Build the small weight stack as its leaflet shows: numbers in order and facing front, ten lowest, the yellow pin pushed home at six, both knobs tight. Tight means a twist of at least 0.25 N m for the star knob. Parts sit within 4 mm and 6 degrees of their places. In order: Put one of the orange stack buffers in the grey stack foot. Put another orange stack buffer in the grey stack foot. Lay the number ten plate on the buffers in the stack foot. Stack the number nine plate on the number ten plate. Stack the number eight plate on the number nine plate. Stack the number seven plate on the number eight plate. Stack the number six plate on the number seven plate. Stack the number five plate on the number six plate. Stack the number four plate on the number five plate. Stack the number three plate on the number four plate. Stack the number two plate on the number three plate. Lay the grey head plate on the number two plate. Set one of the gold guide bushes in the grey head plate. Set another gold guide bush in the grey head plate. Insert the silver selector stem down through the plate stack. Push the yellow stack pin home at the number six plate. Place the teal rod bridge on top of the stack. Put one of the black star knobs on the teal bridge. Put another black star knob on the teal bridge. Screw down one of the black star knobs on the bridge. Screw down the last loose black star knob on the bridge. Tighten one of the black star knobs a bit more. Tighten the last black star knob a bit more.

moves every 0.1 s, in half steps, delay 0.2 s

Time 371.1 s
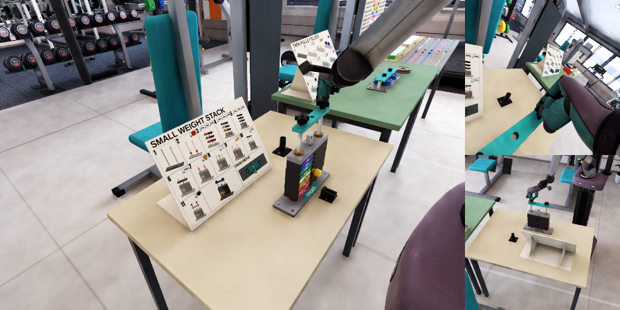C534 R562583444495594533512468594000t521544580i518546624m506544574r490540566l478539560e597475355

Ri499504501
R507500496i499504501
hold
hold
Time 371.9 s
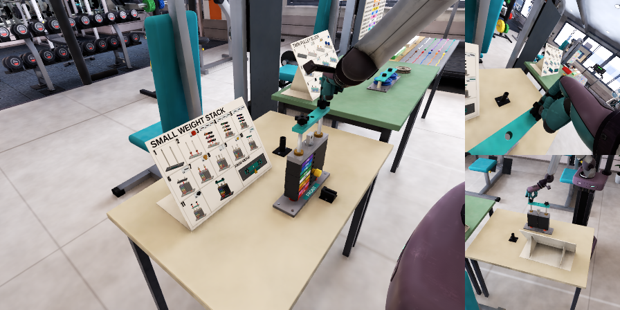C534 R564583444495594533512468594000t521544580i517549625m506544574r490540566l478539560e598475355

R526500466
R515500461i500501500e519492485
R499500460
R485500465i500498500
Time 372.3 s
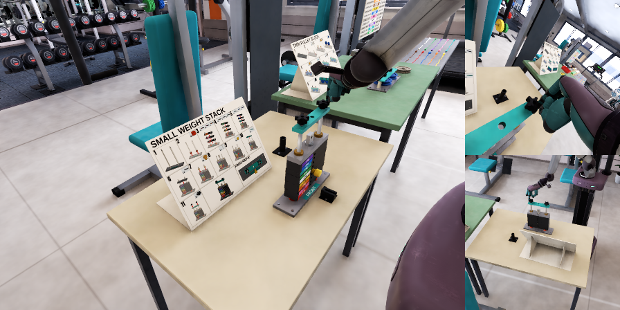C534 R569583440495594533513468594000t521544580i516554626m506544574r490540566l478539560e601473352

R472498473i500496499
R463498483
R455500496500498500500i501494498
R454500510i501493498
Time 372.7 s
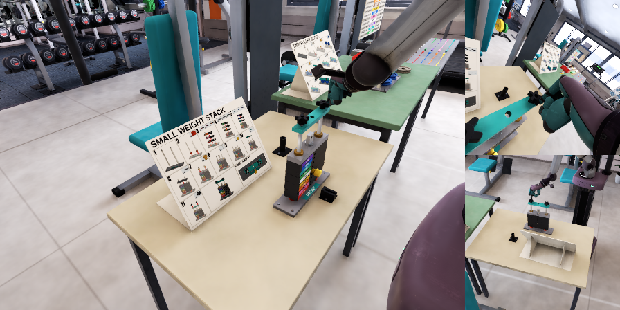C534 R567583435495594533513468594000t521544580i516553626m506544574r490540566l478539560e600472351

R460500524i501496499
R474498532
R493498538
R509498536i499502501
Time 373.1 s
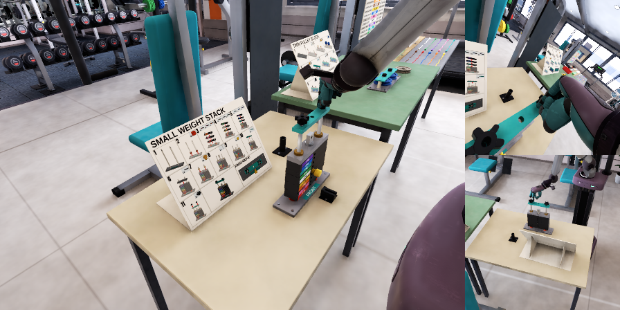C534 R559583438495594533512468594000t521544580i518543623m506544574r490540566l478539560e596473354

R523498529
R534498520
R541498508i499504501e528504498
R547498495e532502490
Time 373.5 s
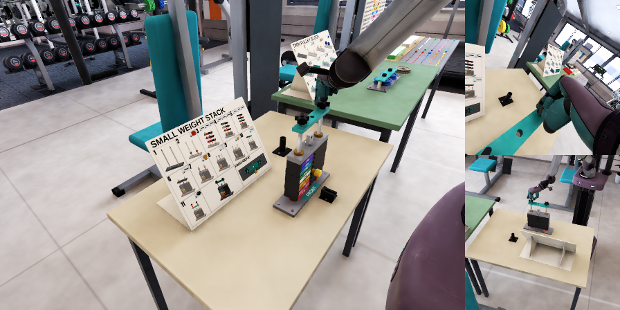C534 R561583443495594533512468594000t521544580i518544623m506544574r490540566l478539560e596475356

R545500480i499503501
R538500467i499502501
R522500460i499503501
R506500458i499500500
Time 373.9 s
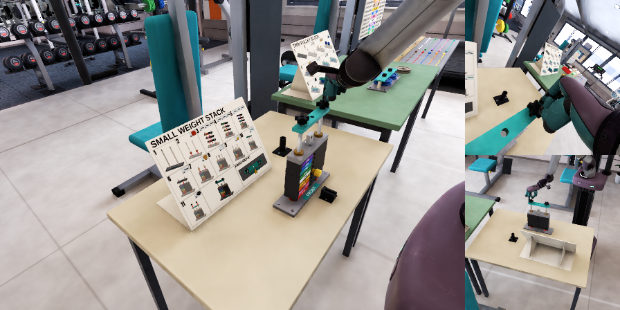C534 R567583443495594533512468594000t521544580i517549625m506544574r490540566l478539560e600475354

R490500462i500498499
R478500469i500497499
R466500480i500496499
R459498490i500497499
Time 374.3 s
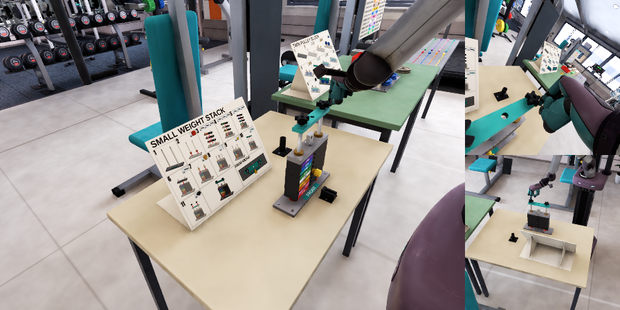C534 R568583437495594533513467594000t521544580i516552626m506544574r490540566l478539560e602473352

R460498503i500497499
R460498516i500498499
R471500529i500498499
R482500534i500501500
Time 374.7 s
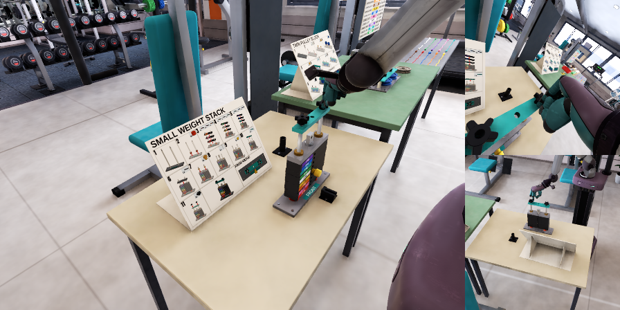C534 R562583436495594533512468594000t521544580i518546624m506544574r490540566l478539560e597473353

R500498537e501514517
R513498533i499505502
R528498525
R537498515
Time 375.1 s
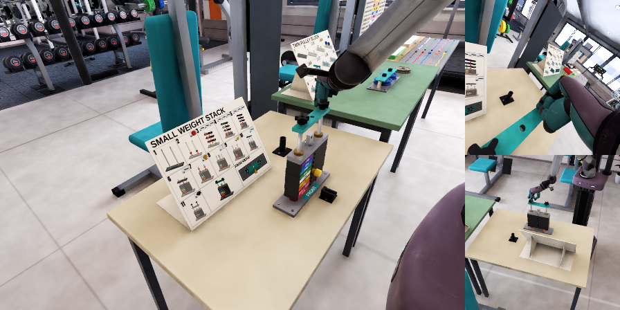C534 R560584442495594533512468594000t521544580i518542622m506544574r490540566l478539560e596475356

R544498500i499506502
R548500487
R537500479i499504501
R523498479i500499500
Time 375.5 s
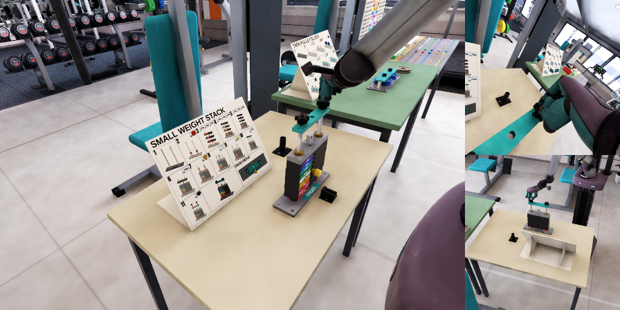C534 R565584443495594533512468594000t521544580i517550625m506544574r490540566l478539560e600475355

hold
hold
R502500494i501495498
Ri501493498
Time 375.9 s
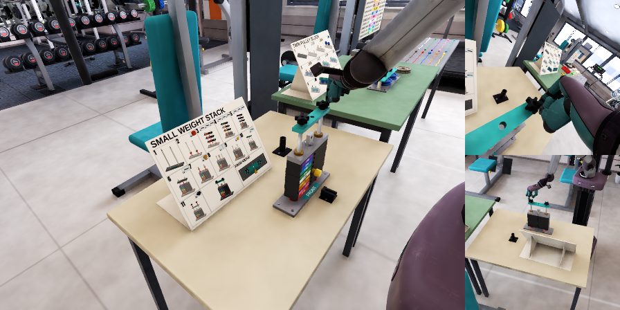C534 R568584441495594533512468594000t521544580i516553626m506544574r490540566l478539560e601474354

hold
Ri501493497
R501496496
R499490496i501494497
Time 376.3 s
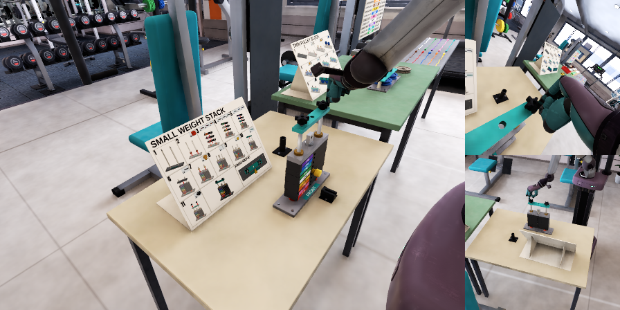C534 R568584441495594533512468594000t521544580i517550625m506544574r490540566l478539560e602474354

R496480493i500498499
R488472484i501492497
R475470470i501491497
R457472452i502489496
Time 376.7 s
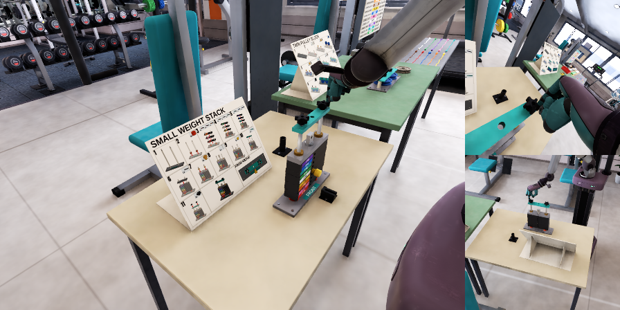C534 R568582441495594533512468594000t521544580i517550625m506544574r490540566l478539560e601474353

R441478435i500498500e470474473
R428488423i499505502
R424494418i499506503
R427498421i499505502
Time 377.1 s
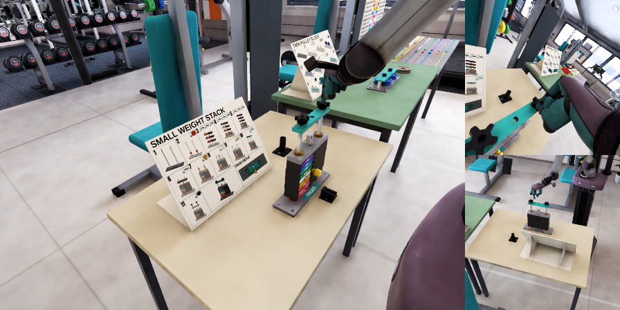C534 R561578433495594533512467594000t521544580i518542622m506544574r490540566l478539560e597469348

R440498433i500502501
R458498451i500501500
R476498468
hold
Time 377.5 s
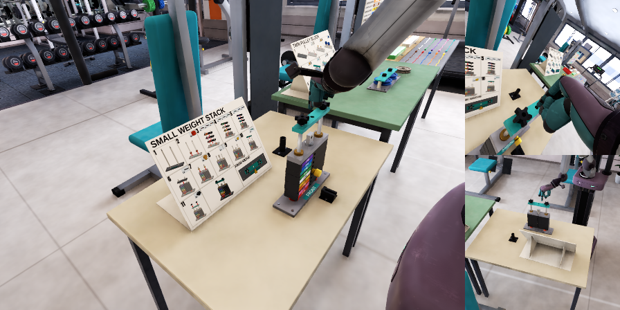C534 R548578420495594533512467594000t521544580i517547624m506544574r490540566l478539560e589466345

hold
Ri500502501
R501500498
hold
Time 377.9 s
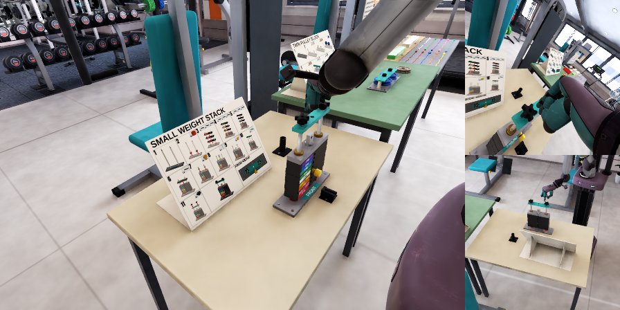C534 R546578418495594533512468594000t521544580i518546624m506544574r490540566l478539560e588465345

Ri499501500
hold
hold
R501508498
R501520498e508516523
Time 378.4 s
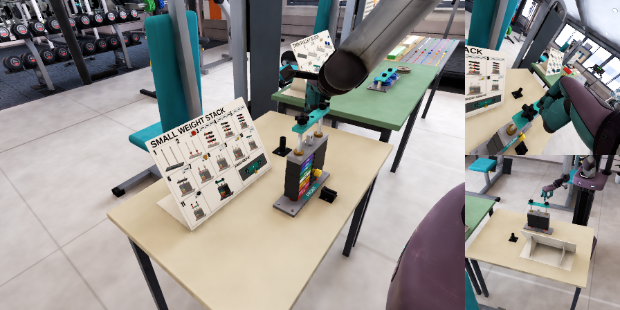C534 R546578418495594533512468594000t521544580i518546624m506544574r490540566l478539560e588465345

R501526498
R503524497
R503516488
R504508478
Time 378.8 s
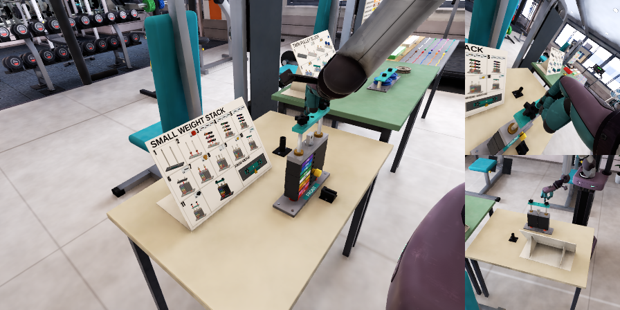C534 R546581418495594533512468594000t521544580i518546624m506544574r490540566l478539560e589468349

R507502469i500502501
R507500462i500503501
R498500462
R487500465i500499500
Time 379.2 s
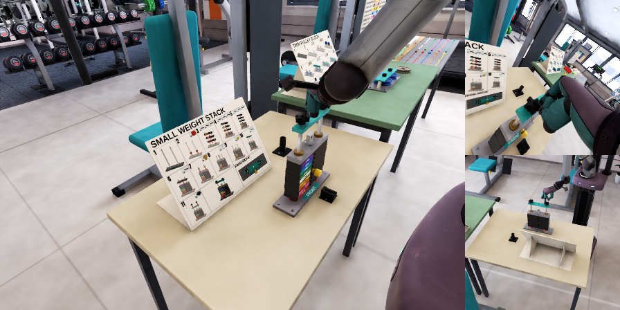C534 R547582415495594533512468594000t521544580i517549625m506544574r490540566l478539560e589468348

R474500474i500497499
R465500484i500496499
R459498497i500496499
R456498508i500497499
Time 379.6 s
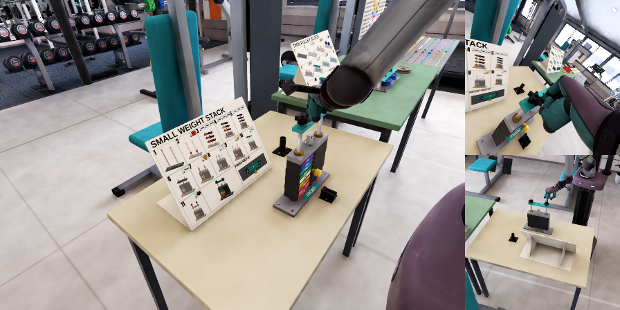C534 R545583410495594533513468594000t521544580i517552626m506544574r490540566l478539560e587468348

R465498521i500497499
R475498530e496514520
R490498535i500501500
R504500537
